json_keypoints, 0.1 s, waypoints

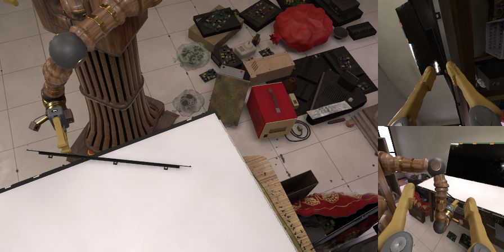R 332 -68 319, 21 98 -7, 95 -22 -22, 100. L 511 187 55, 72 69 1, 1 0 -100, 24. Camera 837 701 1033, -49 -18 -86, -41 91 4
{"right": {"points": [307.4, -185.1, 327.5, 275.0, -55.0, 332.1, 389.2, -80.9, 306.0]}, "left": {"points": [424.4, 103.6, 54.2, 511.0, 187.1, 33.4, 510.5, 186.9, 77.4]}}

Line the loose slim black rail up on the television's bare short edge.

{"right": {"points": [308.1, -184.5, 327.7, 275.8, -54.4, 332.3, 390.0, -80.4, 306.2]}, "left": {"points": [432.2, 113.5, 54.9, 519.3, 196.4, 34.2, 518.8, 196.3, 78.2]}}
